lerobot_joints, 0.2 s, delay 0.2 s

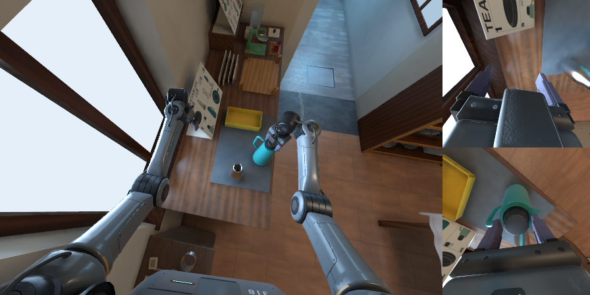R joints 33 3 5 57 -68 -90 -69, 568 -223 1123, 0 0 -100, -75 -66 0, 62. L joints 33 -1 -4 62 10 -95 -29, 614 224 1155, 0 0 -100, -39 -92 0, 94. Torso joints 786. Base. Camera 216 6 1893, 36 4 -93, 11 -99 0
{"right_j1.pos": 33.0, "right_j2.pos": 2.7, "right_j3.pos": 5.1, "right_j4.pos": 56.9, "right_j5.pos": -68.4, "right_j6.pos": -90.4, "right_j7.pos": -68.7, "right_grip.pos": 66, "left_j1.pos": 33.3, "left_j2.pos": -1.5, "left_j3.pos": -3.8, "left_j4.pos": 61.8, "left_j5.pos": 10.3, "left_j6.pos": -95.2, "left_j7.pos": -29.0, "left_grip.pos": 100, "t1.pos": 785.8, "forward.pos": 0.0, "left.pos": 0.0, "turn_left.pos": 0.0}

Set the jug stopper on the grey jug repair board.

{"right_j1.pos": 28.6, "right_j2.pos": 0.2, "right_j3.pos": 6.0, "right_j4.pos": 64.0, "right_j5.pos": -49.2, "right_j6.pos": -93.8, "right_j7.pos": -43.7, "right_grip.pos": 66, "left_j1.pos": 33.3, "left_j2.pos": -1.5, "left_j3.pos": -3.8, "left_j4.pos": 61.7, "left_j5.pos": 10.3, "left_j6.pos": -95.1, "left_j7.pos": -29.0, "left_grip.pos": 100, "t1.pos": 785.8, "forward.pos": 0.0, "left.pos": 0.0, "turn_left.pos": 0.0}
